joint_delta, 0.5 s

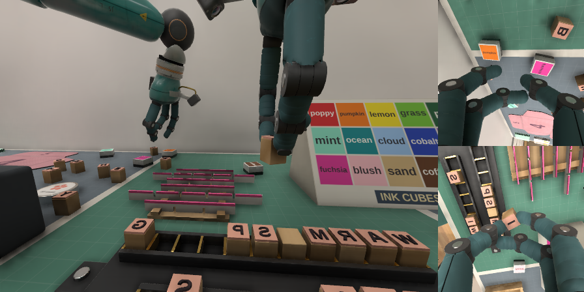R joints 135 53 -78 130 108 -83 112, 336 -37 108, 4 1 -100, 99 -10 4, 0, tips 0 -14 145, 12 14 147, -12 -11 127. L joints 130 60 -94 97 -95 91 -124, 589 205 77, 23 33 -92, -97 17 -18, 7, tips 0 21 145, 12 -20 146, -12 13 126. Torso joints 348. Base. Camera 183 8 124, 98 9 -19, 9 -100 0

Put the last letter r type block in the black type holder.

R535311451455452559843500t500509496i500491497m500498500 L476508481417456437365499t500499500i500499500m500500500
